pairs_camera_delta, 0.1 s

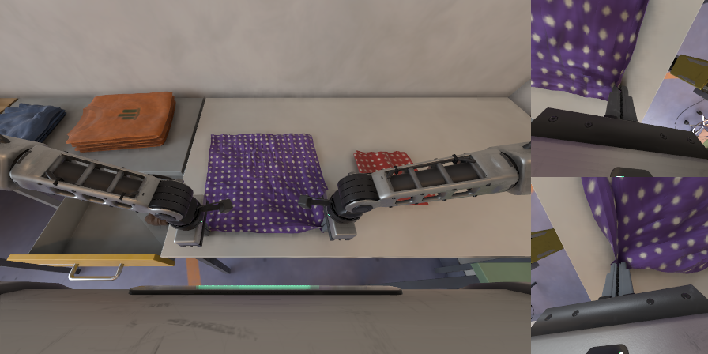R 172 141 518, 0 53 85, -2 -85 53, 2. L -169 152 511, 1 53 85, 2 85 -53, 2. Base. Head 0 57. Camera 1326, 0 -54 -84

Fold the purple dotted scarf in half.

R: position x=+0 y=+1 z=+2 rotation rx=+0.0 ry=+0.2 rz=-0.2 grip=-1 | L: position x=-1 y=+0 z=+1 rotation rx=-0.1 ry=-0.2 rz=+0.1 grip=-2 | base forward=+0 left=+0 turn_left=+0.0
